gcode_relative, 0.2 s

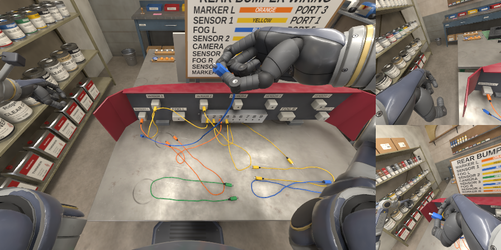R 298 -49 1313, -8 86 -51, 99 11 4, 3, tips 18 34 106, 18 58 108, 6 46 63, -10 43 55, -22 42 50. L 472 445 1105, 19 -32 -93, -87 -50 0, 15, tips 18 -26 106, 17 -69 107, 6 -44 74, -10 -41 66, -22 -40 59. Base. Head 0 52. Camera 107 0 1434, 61 0 -79, 0 -100 0

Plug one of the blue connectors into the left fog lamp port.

T1 G91 G1 X24.6 Y-20.7 Z-46.0 A-7.2 B0.8 C-8.7 S0.1
T1 M100 (thumb) 1.1 4.1 -2.2
T1 M100 (index) 2.0 -3.1 -2.1
T2 G91 G1 X0.4 Y0.0 Z-0.2
